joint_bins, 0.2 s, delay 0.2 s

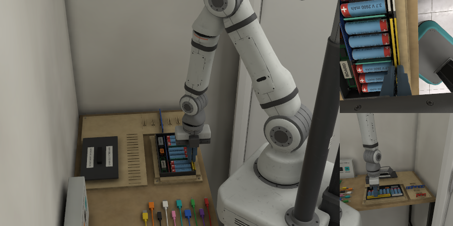R joints -5 28 145 1 7 51, 364 29 39, 0 0 -100, -73 -68 0, 3. Torso joints 526. Base. Camera -361 1096 1102, 50 -65 -56, -79 -61 0

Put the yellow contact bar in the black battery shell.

128 128 128 128 128 128 29 128 128 128 128
